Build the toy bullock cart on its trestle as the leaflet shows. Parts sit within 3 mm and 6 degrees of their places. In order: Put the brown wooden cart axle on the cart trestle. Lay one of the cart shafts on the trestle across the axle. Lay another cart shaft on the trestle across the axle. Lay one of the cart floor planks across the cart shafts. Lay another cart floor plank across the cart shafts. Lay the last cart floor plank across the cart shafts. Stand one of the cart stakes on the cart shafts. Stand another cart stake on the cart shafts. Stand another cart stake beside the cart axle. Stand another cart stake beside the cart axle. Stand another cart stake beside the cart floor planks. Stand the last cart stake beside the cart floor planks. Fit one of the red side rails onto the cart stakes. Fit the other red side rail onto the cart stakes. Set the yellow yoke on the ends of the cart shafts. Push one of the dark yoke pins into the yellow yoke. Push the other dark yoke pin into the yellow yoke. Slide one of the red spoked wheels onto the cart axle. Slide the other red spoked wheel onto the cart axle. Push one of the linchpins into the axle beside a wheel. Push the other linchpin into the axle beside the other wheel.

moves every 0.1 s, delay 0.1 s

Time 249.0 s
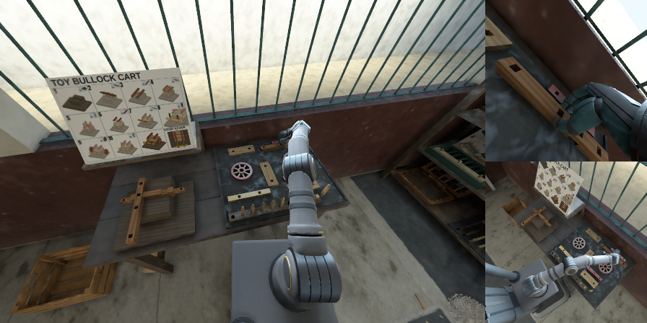C550 R558663423500600500478500597020t513524604i517556605m503556605e543597326

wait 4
R501495500
R501489499
R500485499
R500484499
R500489500
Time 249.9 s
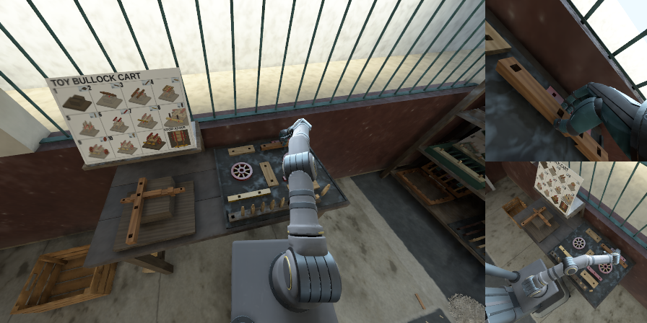C550 R558660423500600500478500597020t513524604i517556605m503556605e543596325

hold
R500498500
hold
hold
R499487492e490485496
R495476482
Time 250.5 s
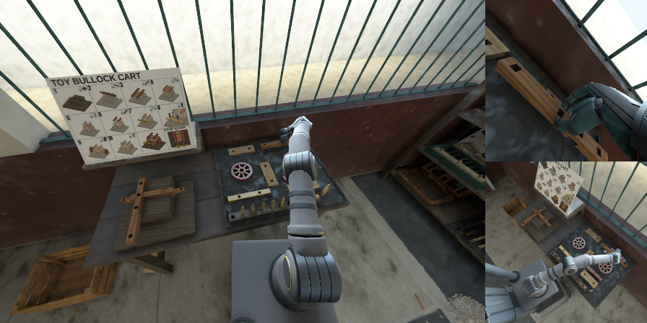C550 R558658423500600500478500598020t513524604i517556605m503556605e542595325

R483470471500496500500
R469476463499492499500
R457484460499488499500
R450490459499485499500
R447493460499483499500
